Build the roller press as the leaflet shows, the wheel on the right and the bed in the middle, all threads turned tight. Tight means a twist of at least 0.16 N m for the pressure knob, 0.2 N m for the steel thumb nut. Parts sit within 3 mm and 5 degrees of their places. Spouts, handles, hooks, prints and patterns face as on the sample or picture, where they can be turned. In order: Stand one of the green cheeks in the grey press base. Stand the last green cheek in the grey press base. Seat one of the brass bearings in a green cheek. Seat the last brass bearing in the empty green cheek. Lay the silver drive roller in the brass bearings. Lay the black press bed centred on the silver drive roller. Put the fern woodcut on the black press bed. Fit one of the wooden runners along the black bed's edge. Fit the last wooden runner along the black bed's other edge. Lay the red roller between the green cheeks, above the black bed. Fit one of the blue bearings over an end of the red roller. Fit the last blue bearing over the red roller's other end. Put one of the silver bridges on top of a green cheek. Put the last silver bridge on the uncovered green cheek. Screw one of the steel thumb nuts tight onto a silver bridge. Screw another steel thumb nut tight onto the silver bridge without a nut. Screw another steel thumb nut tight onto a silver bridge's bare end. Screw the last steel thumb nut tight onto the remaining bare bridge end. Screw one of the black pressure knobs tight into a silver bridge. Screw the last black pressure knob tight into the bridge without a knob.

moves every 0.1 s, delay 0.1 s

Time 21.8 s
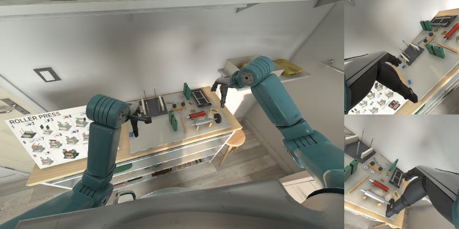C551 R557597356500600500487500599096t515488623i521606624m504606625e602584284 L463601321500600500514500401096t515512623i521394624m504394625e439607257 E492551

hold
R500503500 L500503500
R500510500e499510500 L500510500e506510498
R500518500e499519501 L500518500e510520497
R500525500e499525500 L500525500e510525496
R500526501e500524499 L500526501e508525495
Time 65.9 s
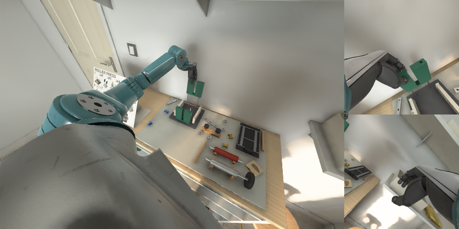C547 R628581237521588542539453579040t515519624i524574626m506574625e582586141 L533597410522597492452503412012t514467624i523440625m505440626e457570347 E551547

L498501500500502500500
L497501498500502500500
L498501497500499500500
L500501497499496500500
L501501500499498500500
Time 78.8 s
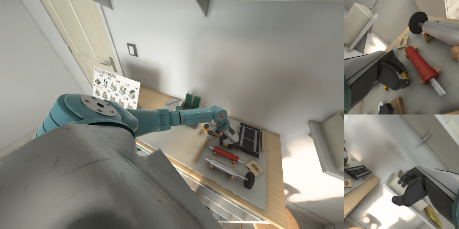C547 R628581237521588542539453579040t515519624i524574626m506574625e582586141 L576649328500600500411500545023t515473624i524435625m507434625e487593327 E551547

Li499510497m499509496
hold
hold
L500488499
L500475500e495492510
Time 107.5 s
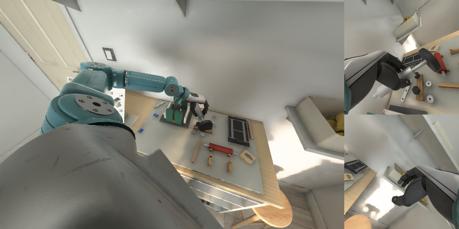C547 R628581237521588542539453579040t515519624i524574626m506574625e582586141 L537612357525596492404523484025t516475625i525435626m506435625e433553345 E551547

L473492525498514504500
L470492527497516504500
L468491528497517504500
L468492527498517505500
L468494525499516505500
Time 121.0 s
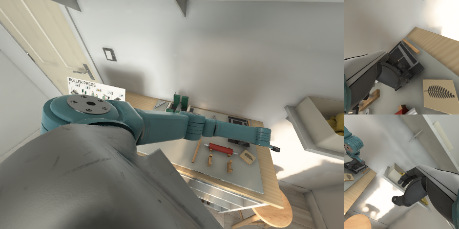C547 R628581238521588542539453579040t515519624i524574626m506574625e582586141 L597645333500600500468500405010t515467624i524442625m506442625e516582312 E551547

hold
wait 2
Le500505495
Le499510490
Le499512487
Le499511487
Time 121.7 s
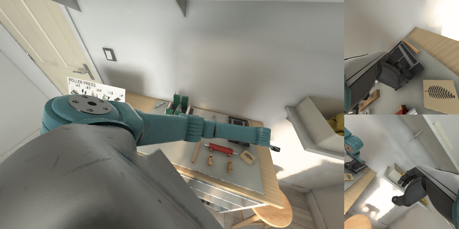C547 R628581238521588542539453579040t515519624i524574626m506574625e582586141 L597645333500600500468500405010t515467624i524442625m506442625e516584310 E551547

Le500509487
hold
hold
L500500500500500500500
hold
hold
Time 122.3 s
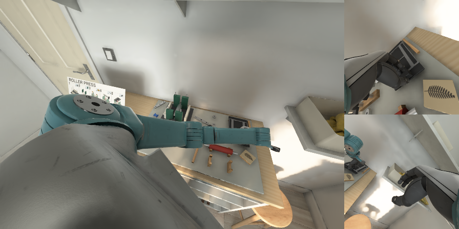C547 R628581238521588542539453579040t515519624i524574626m506574625e582586141 L597645333500600500468500405010t515467624i524442625m506442625e516588305 E551547

L500490500
L500480500i497513495m500509496e499496510
L500472500e499494512
L500467501e500494511
L499460500e500493510
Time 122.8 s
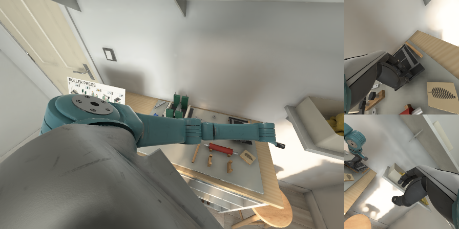C547 R628581238521588542539453579040t515519624i524574626m506574625e582586141 L597637333500600500468500405010t515466624i524441626m507440626e515586309 E551547

L496456500500501500500t503479492i497515494m499512494e498493512
L486459502500505500500e488499518
L474466504501509500500e476506524
L464477506501512500500t505480493m498514493
L458485508500514500500
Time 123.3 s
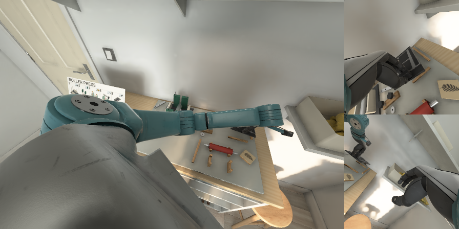C547 R627581238521588542539453579040t515519624i524574626m506574625e582586141 L589617334500600500459500409010t514465623i524441626m507439626e510585317 E551547

L454490510500516501500
L454491511500516500500
L455492512500516500500
L455492512501516500500
L455491514501516500500e445491522
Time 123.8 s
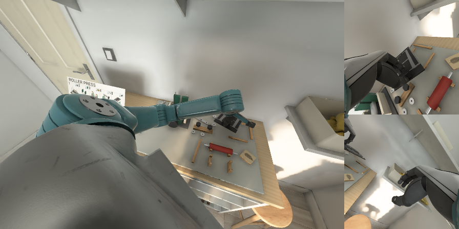C547 R628581237521588542539453579040t515519624i524574626m506574625e582586141 L566611339500600500435500424010t515465623i524441626m506439626e485590330 E551547

L455491515500516500500e444488519
L456490517500516500500e445487513
L458491518500517500500e445483509
L459490520500517500500
L459490522500516500500t505481493i497517493
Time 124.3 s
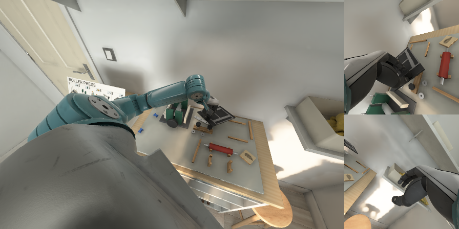C547 R628581238521588542539453579040t515519624i524574626m506574625e582586141 L543607348499600500415500447010t515465623i524441626m506440626e456584339 E551547

L460490524500516500500
L461491525500516499500
L462491526500516499500
L463490527500517500500
L464489529500517500500
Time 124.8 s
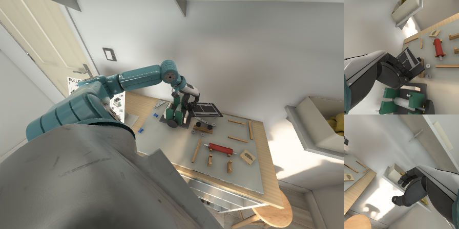C547 R628581238521588542539453579040t515519624i524574626m506574625e582586141 L522602361499600500403500474010t515466623i524441626m506440626e430564341 E551547

L466489530500516499500e483469497
L468490531500516499500
L468491532500516499500
L468490533500516500500
L468491534501516500500
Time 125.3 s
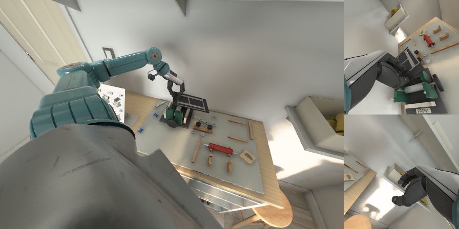C547 R627581237521588542539453579040t515519624i524574626m506574625e582586141 L504597377500600500400500503010t516466624i524441626m506440626e422552339 E551547

L470491534501516500500
L472495533500515500500
L477504528500513500500
L484514521500510500500
L491520512500506501500
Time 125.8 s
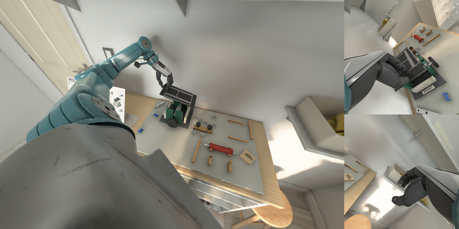C547 R628581237521588542539453579040t515519624i524574626m506574625e582586141 L488597395501600500405501530010t516466624i524441626m506440626e433558344 E551547

L497521504
L500517500500501500500
L501512499
L501506500t504481494i496518493
hold
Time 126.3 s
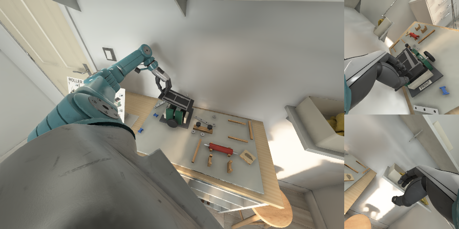C547 R628581237521588542539453579040t515519624i524574626m506574625e582586141 L488605396500600500405500532010t516466624i524441626m506440626e436561344 E551547

hold
hold
hold
L500508500500499499500
L500518501501498499500
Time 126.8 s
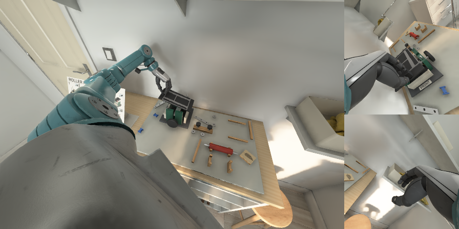C547 R628581237521588542539453579040t515519624i524574626m506574625e582586141 L488605396500600501405500532010t516467624i524441626m506441626e436561344 E551547

L500523501
L500522500
L500519500
L500514500
L500507500
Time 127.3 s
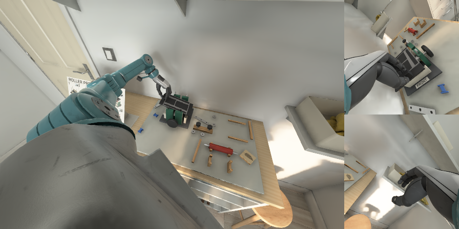C547 R627581237521588542539453579040t515519624i524574626m506574625e582586141 L488616397500600501405500531010t516467624i524441626m506441626e436565343 E551547

hold
hold
hold
hold
Lt502481494i497518492
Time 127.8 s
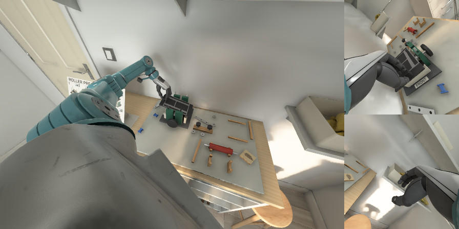C547 R628581237521588542539453579040t515519624i524574626m506574625e582586141 L488618397500600501405500531010t516467624i524441626m506441626e437566343 E551547

L500500499
L501503499500502499500
L501507499500503499500
L501509500t504479493
L500509499
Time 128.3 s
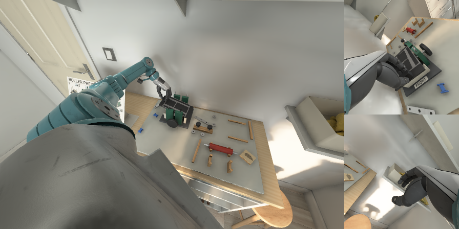C547 R628581237521588542539453579040t515519624i524574626m506574625e582586141 L488620397501600502406500533010t515467624i525443626m506441626e438567343 E551547

L499507499
L499506498
L499505498
L500504499
L501504501
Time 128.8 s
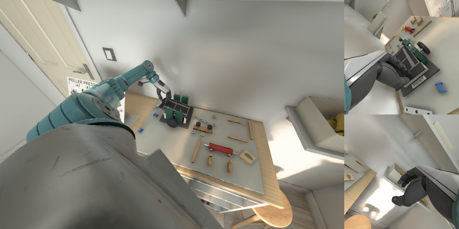C547 R628581237521588542539453579040t515519624i524574626m506574625e582586141 L488624396501600501406500533010t516468624i525443625m506442625e438568343 E551547

L501504503
L501504503
L501505502
L500505500m500510495
L500505499
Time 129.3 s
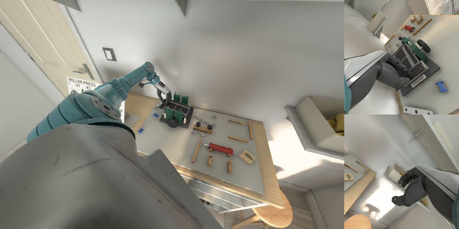C547 R628581237521588542539453579040t515519624i524574626m506574625e582586141 L488626397501600501406501533010t516468625i525444625m506442625e441570343 E551547

L500504499
L499505499
L499505499
L500506499
L500505499
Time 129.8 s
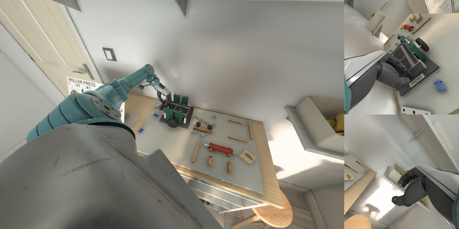C547 R628581237521588542539453579040t515519624i524574626m506574625e582586141 L488629397501600501406501533010t516469625i525444625m507443625e441571343 E551547

L500504499
L500502500t503477492m499508496
L501502501
hold
L500501499
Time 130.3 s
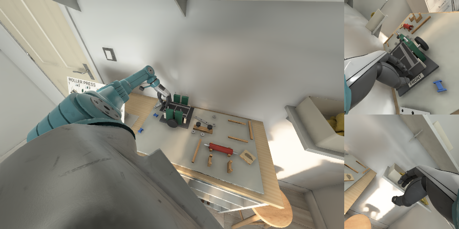C547 R628581237521588542539453579040t515519624i524574626m506574625e582586141 L488631397501600501406501533010t516469625i525444625m507443625e442572343 E551547

L499502499
L499502500
hold
hold
L500500500
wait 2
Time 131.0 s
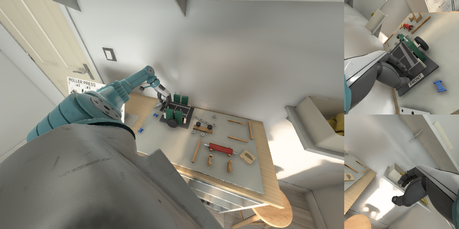C547 R628581237521588542539453579040t515519624i524574626m506574625e582586141 L488631396501600501406501533010t516469625i525444625m507443625e442572343 E551547

hold
L500500500
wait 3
L500501500t502483495i496511496m499505498
L500502500500499500500t501495499i499503499m500501499
Lt500501500i500499500m500499500
L499502500500501501500t500501500i501499500m500499500
L499500500t501501500i501498500m500498500
L500498500t501502500i500498500m500498500
L500495500t500506500i500492500m500493500
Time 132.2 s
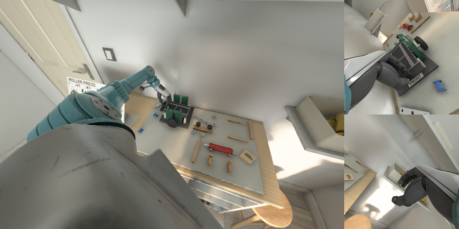C547 R627581237521588542539453579040t515519624i524574626m506574625e582586141 L488631396500600501406500533015t516471625i526442625m507440625e442572343 E551547

L500491500t499505499i499491500m500493500
L500488500t499501499
L500487500i499497500
L500489500
L500491500t500499500
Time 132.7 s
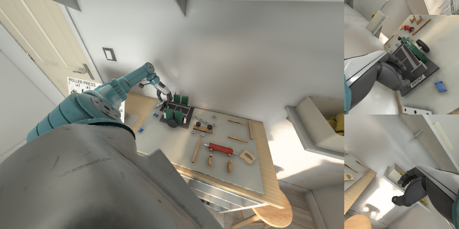C547 R628581238521588542539453579040t515519624i524574626m506574625e582586141 L488626396500600501406500533027t515475624i524433625m507433625e440570343 E551547

hold
hold
hold
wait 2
L499502501498501500500
L499505501496502501500
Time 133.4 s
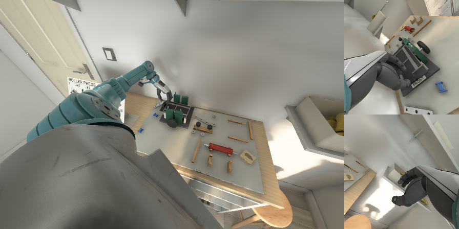C547 R628581237521588542539453579040t515519624i524574626m506574625e582586141 L488624396500600501406500533026t515474624i524433625m507433625e440569343 E551547

L499509501496503501500
L499513500496502501500
L499514500498501501500
L500512500
L500507500
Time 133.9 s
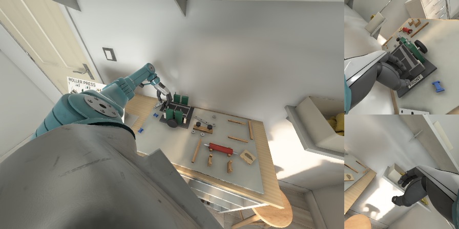C547 R627581237521588542539453579040t515519624i524574626m506574625e582586141 L487629396499600495407501537026t515474624i524433625m507433625e448570345 E551547

hold
hold
hold
Lt500495500i500505500m500504500
hold
Lt500495500i500505500m500504500
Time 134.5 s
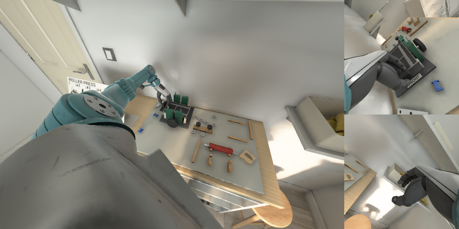C547 R628581237521588542539453579040t515519624i524574626m506574625e582586141 L487631396499600495407501537024t515473624i524434625m507434625e449571345 E551547

Lt500496500i499505500m500504500
Lt500496500i500505500m500504500
Lt500496500i500505500m500504500
Lt500497499i500502499m500501500
Lt501487496i498506498m499504498
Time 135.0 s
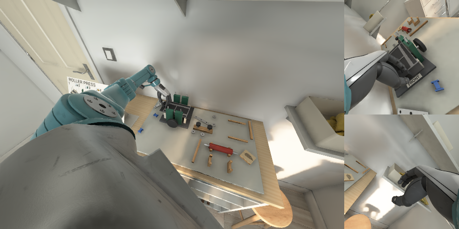C547 R628581238521588542539453579040t515519624i524574626m506574625e582586142 L487631396499600495407501537013t515468625i525441626m507440625e449571345 E551547

Lt502479492i498509496m499508496
Lt502477491i498511496m499510495
Lt502477491i498512495m499510495
Li498512496
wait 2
L501500500
L501500500500499500500
L501500500500498500500
L500499501500497500500
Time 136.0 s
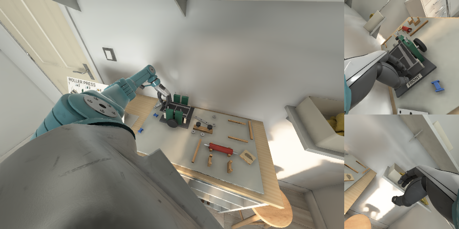C547 R628581237521588542539453579040t515519624i524574626m506574625e582586141 L487631396499600495407501536010t515466624i524441625m506440625e449571345 E551547

L500500501500496500500
L500500500501496500500
L500500500501497500500
L500500500500498500500
L500500501500498500500
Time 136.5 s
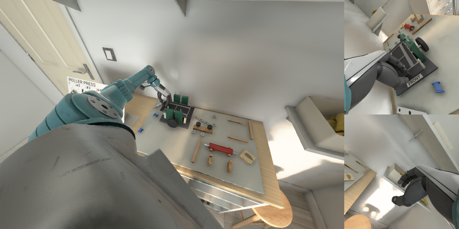C547 R628581238521588542539453579040t515519624i524574626m506574625e582586142 L488631397499600496405500530010t514466624i524441625m506440625e446571344 E551547

hold
L500500500502499499500
L500501499503500499500
L500501499502501499500
L500501499501502500500t504478491
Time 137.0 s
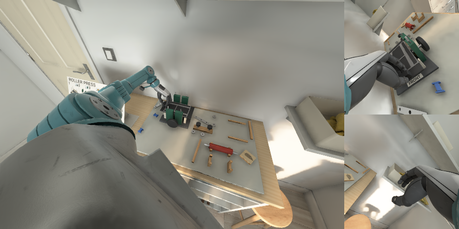C547 R628581238521588542539453579040t515519624i524574626m506574625e582586142 L488632397500600498404500529010t514466624i524442625m506440625e443572343 E551547

L500501499501502500500
L500501499501502500500
hold
hold
L500500500
hold
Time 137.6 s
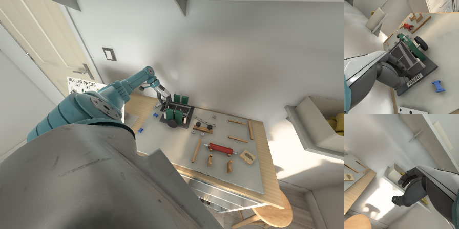C547 R628581237521588542539453579040t515519624i524574626m506574625e582586141 L487632396500600499405500532010t515466624i524441625m506440625e443572343 E551547

Li497512495m500510496
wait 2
L500500500500498500500
L500500500500496500500
L500499500500496500500
L500499500500496500500
L500500500500496500500
